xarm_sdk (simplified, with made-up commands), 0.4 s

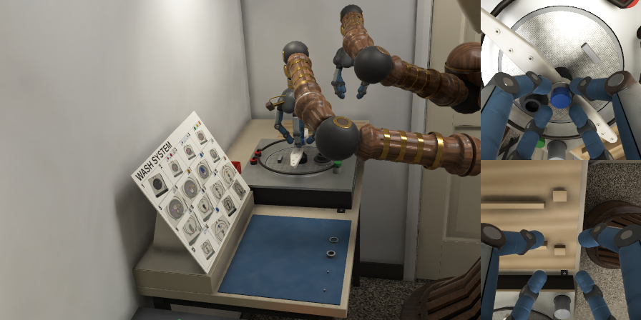R 462 -401 1048, 0 0 -100, -64 77 0, 68, tips 0 -44 178, 44 0 178, 0 44 179, -44 0 179. L 637 -46 1011, 0 0 -100, 100 -5 0, 40, tips 0 30 179, 30 0 178, 0 -30 178, -29 0 179. Camera 507 1494 1679, 19 -88 -43, -98 -17 -10
right.set_servo_cartesian([462.4, -401.2, 1048.1, -179.9, 0.3, -140.5])
right.set_gripper_position(296)
right.move_thumb(0.0, -43.8, 178.3)
right.move_index(44.4, 0.1, 178.4)
right.move_middle(0.2, 43.8, 178.6)
right.move_ring(-43.6, 0.0, 178.6)
left.set_servo_cartesian([636.8, -46.3, 1010.7, -180.0, 0.0, 87.4])
left.set_gripper_position(176)
left.move_thumb(0.0, 29.8, 178.5)
left.move_index(29.7, -0.3, 178.3)
left.move_middle(0.3, -30.2, 178.1)
left.move_ring(-29.5, 0.2, 178.6)

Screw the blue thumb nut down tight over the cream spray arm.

right.set_servo_cartesian([462.7, -401.1, 1048.1, -179.9, 0.2, -140.5])
right.set_gripper_position(294)
right.move_thumb(0.0, -43.6, 178.2)
right.move_index(44.3, 0.2, 178.4)
right.move_middle(-0.2, 43.3, 178.4)
right.move_ring(-43.7, 0.0, 178.7)
left.set_servo_cartesian([637.1, -45.9, 1010.6, -180.1, -0.1, 132.5])
left.set_gripper_position(179)
left.move_thumb(0.0, 30.0, 178.5)
left.move_index(30.7, -0.3, 178.3)
left.move_middle(0.3, -31.2, 178.1)
left.move_ring(-30.1, 0.2, 178.5)
